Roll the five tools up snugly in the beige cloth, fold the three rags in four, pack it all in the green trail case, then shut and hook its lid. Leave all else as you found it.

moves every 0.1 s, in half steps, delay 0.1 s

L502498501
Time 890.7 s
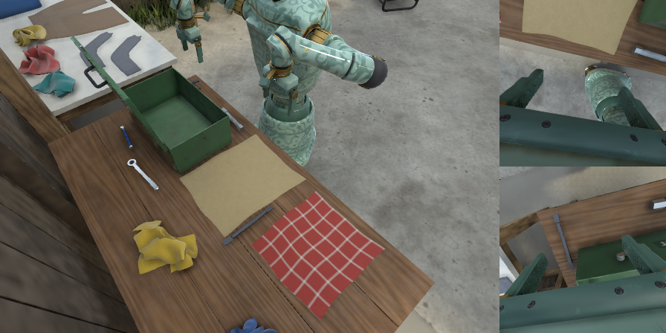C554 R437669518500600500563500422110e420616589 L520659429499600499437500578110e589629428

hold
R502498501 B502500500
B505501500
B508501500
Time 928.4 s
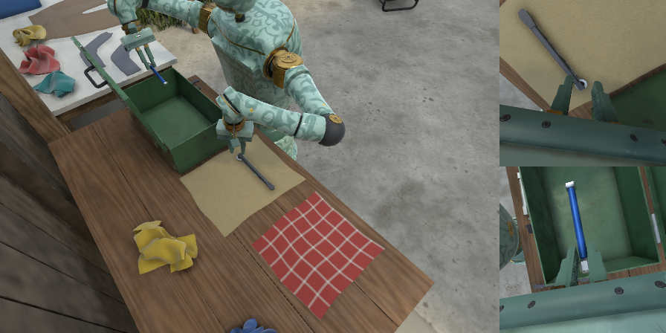C554 R403659483529588464422500437015e381631572 L484686400501600500402501520028e553648387

L474498503499522502500
L483498503500514500500
hold
hold
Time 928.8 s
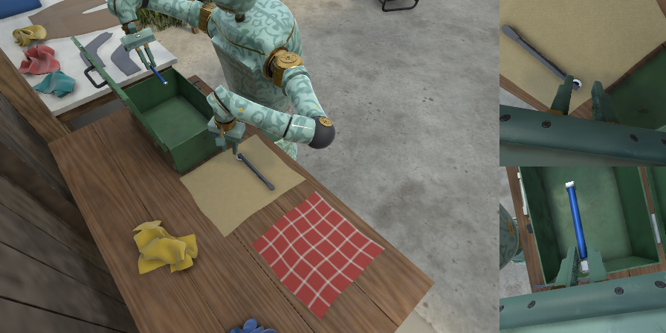C554 R403659483529588464422500437015e381631572 L479685400501600500407501536028e547648385

hold
hold
hold
B499504500
B497511500
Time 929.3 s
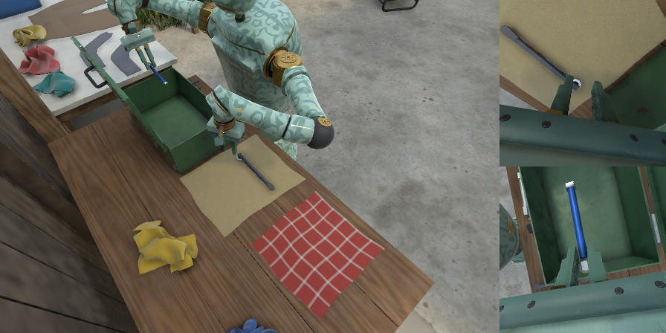C554 R403659483529588464422500437015e381631572 L478685401501600500407501536028e547648385

B496519500
B494527500
B492533499
B491539499
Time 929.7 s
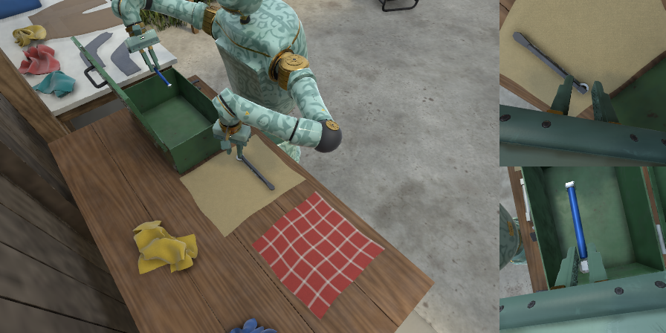C554 R409659478530588463422500437015e387631568 L484685396501600500407501536028e553648380

B490545499
B489549499
B488552500
B488555500
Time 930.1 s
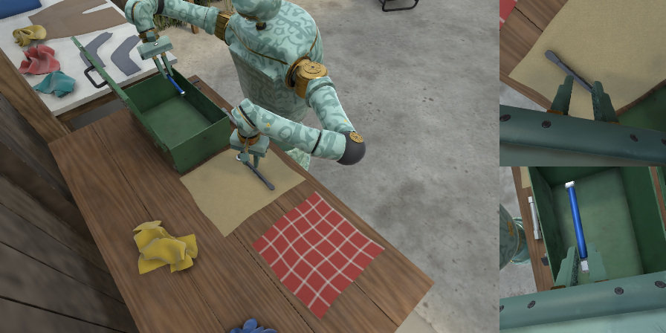C554 R424659466529588463422500438015e402631556 L499685384501600500407501536028e567648368

B487556499
B487556499
B487555499
B488554499
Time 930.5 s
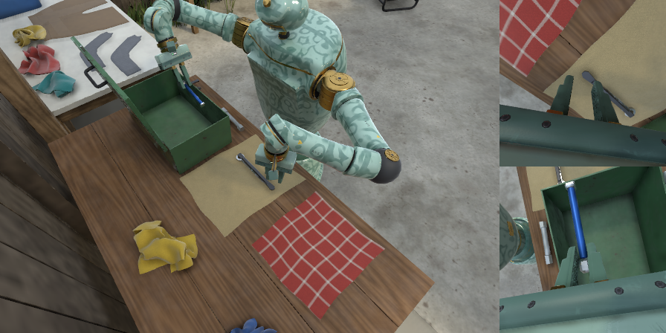C554 R443659451529588463422500438015e421631541 L518685369501600500407501537028e586648353

B489551500
B490546500
B491540499
B492535499
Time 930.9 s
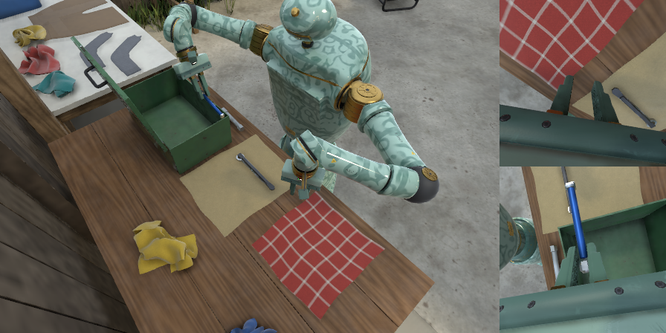C554 R460659437529588464422500438015e438631528 L535685355501600500407501537028e603648339

B493529500
B495522500
B497514500
L498500504500500500500
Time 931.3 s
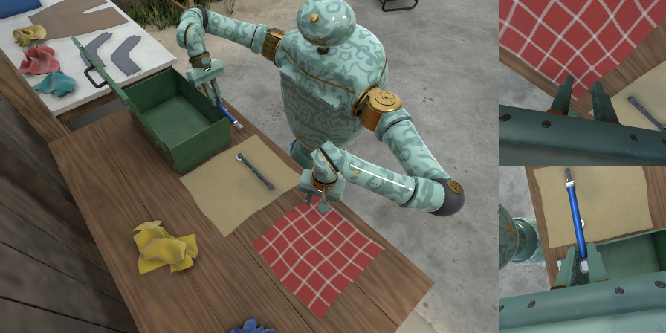C554 R471659429529588463422500438015e449631520 L546685347501600500407501537028e613648331

hold
L499498502
hold
hold
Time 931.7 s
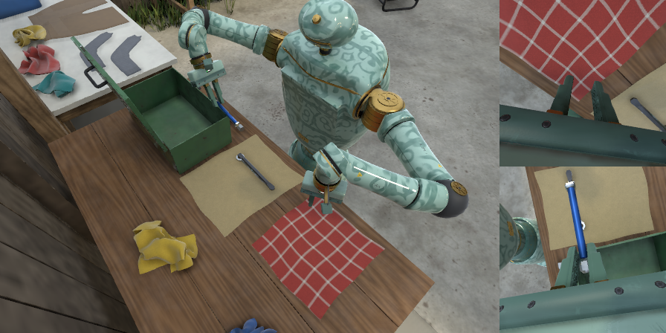C554 R471659429529588463422500438015e450631519 L546685346501600500407501537028e615648330

hold
hold
R522504480
R544512457
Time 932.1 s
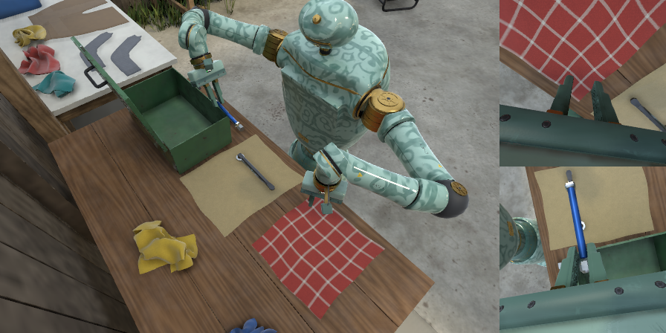C554 R471659429529588463422500438015e450631519 L546685346501600500407501537028e615648330

R562526440
R569538434
R567546440
R562554448
